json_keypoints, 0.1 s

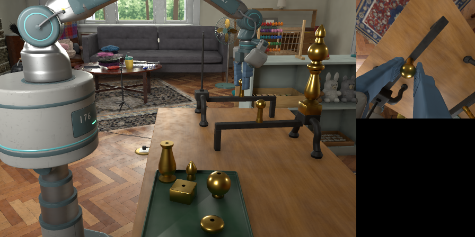R 657 349 136, 1 0 -100, 69 -72 1, 28. Base. Camera 765 -894 439, -28 90 -34, 96 29 0
{"arm": {"points": [656.8, 349.5, 256.1, 640.7, 366.5, 135.9, 674.0, 331.6, 136.2]}, "base": [0.0, 0.0, 0.000]}

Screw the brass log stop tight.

{"arm": {"points": [657.2, 349.6, 259.3, 650.7, 357.2, 139.3, 664.2, 342.2, 139.3]}}
